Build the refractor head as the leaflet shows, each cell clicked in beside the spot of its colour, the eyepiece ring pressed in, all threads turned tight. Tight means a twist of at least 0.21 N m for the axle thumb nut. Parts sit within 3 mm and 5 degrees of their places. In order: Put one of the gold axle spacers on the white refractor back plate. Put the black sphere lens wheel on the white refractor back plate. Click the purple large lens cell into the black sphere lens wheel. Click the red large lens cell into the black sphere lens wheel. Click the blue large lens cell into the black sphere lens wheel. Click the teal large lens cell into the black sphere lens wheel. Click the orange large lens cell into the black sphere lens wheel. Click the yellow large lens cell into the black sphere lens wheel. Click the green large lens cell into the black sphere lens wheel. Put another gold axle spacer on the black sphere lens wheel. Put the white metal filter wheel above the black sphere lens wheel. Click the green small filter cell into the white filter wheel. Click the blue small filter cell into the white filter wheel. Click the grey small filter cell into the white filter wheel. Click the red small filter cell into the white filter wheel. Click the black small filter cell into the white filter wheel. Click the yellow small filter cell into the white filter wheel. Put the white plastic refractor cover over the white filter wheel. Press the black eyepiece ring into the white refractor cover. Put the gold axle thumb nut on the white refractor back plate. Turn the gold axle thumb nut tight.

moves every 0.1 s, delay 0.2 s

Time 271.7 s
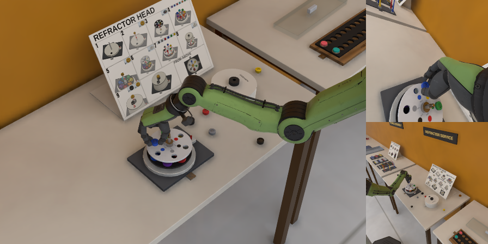C545 R481795527500600500401500515015t515532624i525561626m506562625r490542556e575755508

hold
hold
hold
R500494500
R500489500
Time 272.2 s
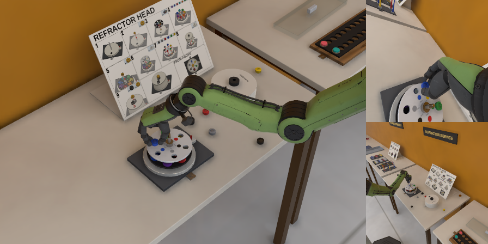C545 R481795527500600500401500514015t515532624i525561626m506562625r490542556e575755508

R501494499
R502503498
R501510499
R500514499
R500511500
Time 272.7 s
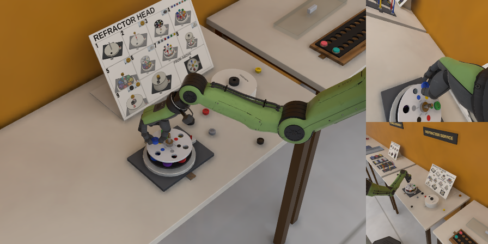C545 R481793527500600500401500514015t515532624i525561626m506562625r490542556e575756508

R500506500
R500502500
R501501500
Ri497489496r500501500
R500500500
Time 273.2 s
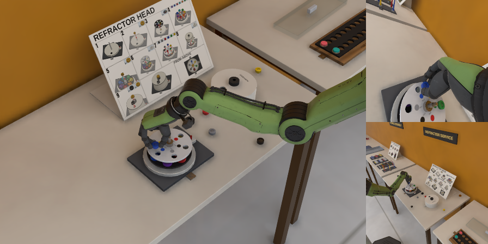C545 R481797526500600500401500514015t515532624i525561626m506562625r490542556e576756508

hold
hold
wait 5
R503501496
R506503492499499501500
R505505493
